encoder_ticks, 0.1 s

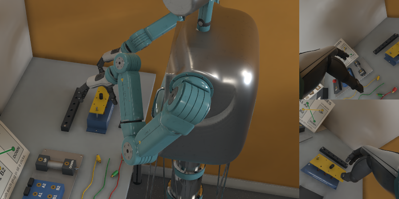R joints 0 63 -37 119 9 -50 68, 373 -318 218, 9 4 -100, 99 -8 8, 39, tips 15 20 124, 24 74 126, 6 74 125. L joints 24 -4 -56 119 -14 -114 49, 346 -23 352, 0 0 -100, -100 0 0, 96, tips 15 12 123, 21 -106 124, 4 -106 125. Torso joints 542. Base. Camera 13 1217 1565, 9 -72 -69, -99 -16 4
2050,2767,1631,3405,2151,1481,2819,39,15,20,124,24,74,126,6,74,125,2327,2007,1410,3405,1886,751,2608,96,15,12,123,21,-106,124,4,-106,125,542,0,0,2048

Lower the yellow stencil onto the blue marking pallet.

2017,2832,1654,3447,2165,1492,2853,39,15,20,124,24,74,126,6,74,125,2327,2007,1410,3405,1886,751,2608,96,15,12,123,21,-106,124,4,-106,125,542,0,0,2048
